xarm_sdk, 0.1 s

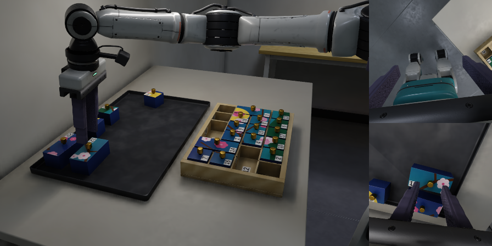R 502 -634 91, 7 -8 -99, 72 69 0, 44. L 301 -53 362, 0 0 -100, 0 -100 0, 128. Base. Camera 698 57 484, -50 -72 -48, -82 57 -1
right.set_servo_cartesian([502.3, -634.1, 91.1, -180.0, 6.1, 133.9])
right.set_gripper_position(295)
left.set_servo_cartesian([300.8, -52.9, 362.5, 179.9, -0.1, 0.1])
left.set_gripper_position(850)
base.move(0.0, 0.0, 0.0)

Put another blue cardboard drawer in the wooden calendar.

right.set_servo_cartesian([502.7, -634.9, 91.1, -180.0, 6.5, 133.9])
left.set_servo_cartesian([300.8, -52.8, 362.4, 179.9, 0.0, 0.1])
